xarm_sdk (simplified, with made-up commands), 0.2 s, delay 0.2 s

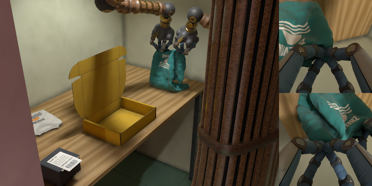R 565 -160 260, 52 -13 -85, 78 -33 53, 4, tips 0 -13 175, 8 -2 172, -1 11 174, -12 1 175. L 703 -91 249, 41 -10 -91, 32 95 5, 8, tips 0 14 175, 13 1 175, 0 -14 175, -14 1 175. Base. Camera -875 864 829, 80 -41 -43, -46 -89 -1
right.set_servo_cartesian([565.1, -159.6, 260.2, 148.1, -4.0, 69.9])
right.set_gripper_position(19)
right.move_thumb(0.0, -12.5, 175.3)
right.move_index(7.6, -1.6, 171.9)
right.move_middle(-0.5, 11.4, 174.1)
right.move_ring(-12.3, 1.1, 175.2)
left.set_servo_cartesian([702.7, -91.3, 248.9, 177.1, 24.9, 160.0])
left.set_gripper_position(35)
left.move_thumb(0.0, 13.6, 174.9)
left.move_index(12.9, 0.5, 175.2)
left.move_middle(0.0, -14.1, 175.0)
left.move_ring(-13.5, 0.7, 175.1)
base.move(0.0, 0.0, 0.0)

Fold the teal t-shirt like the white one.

right.set_servo_cartesian([547.2, -128.7, 221.0, 148.8, -2.4, 69.5])
right.set_gripper_position(0)
right.move_thumb(0.0, 5.2, 163.2)
right.move_index(-13.6, 0.2, 156.3)
right.move_middle(0.4, -14.2, 155.3)
right.move_ring(16.1, 0.2, 154.2)
left.set_servo_cartesian([686.9, -61.9, 211.1, 178.1, 24.5, 159.9])
left.set_gripper_position(0)
left.move_thumb(0.0, -2.9, 164.4)
left.move_index(-15.1, -0.4, 154.3)
left.move_middle(0.2, 13.1, 155.4)
left.move_ring(13.9, 0.0, 155.3)
